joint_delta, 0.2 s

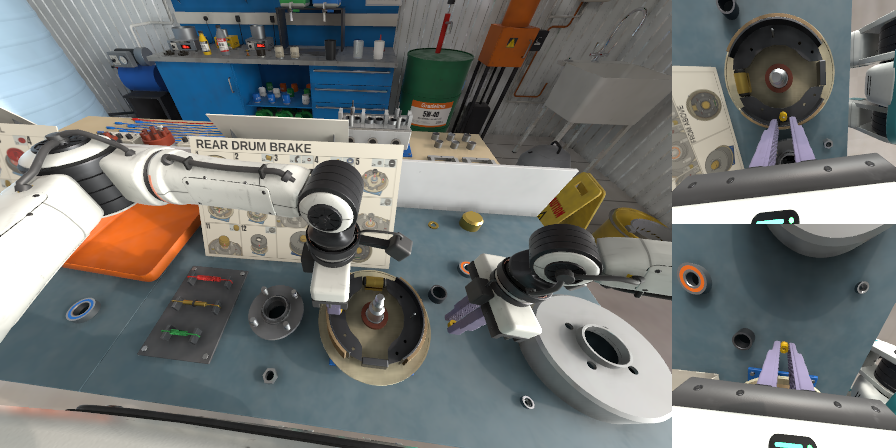R joints 100 61 -121 127 -96 62 -26, 345 -222 47, 0 14 -99, -100 0 0, 15. L joints 87 21 -89 117 87 -91 8, 334 31 123, 0 -1 -100, -100 -3 0, 22. Torso joints 368. Base. Head 6 47. Camera 149 8 537, 68 7 -73, 11 -99 0

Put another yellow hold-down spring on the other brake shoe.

R562488517521563538516485 L517576523552531481517540 T499 B500500500
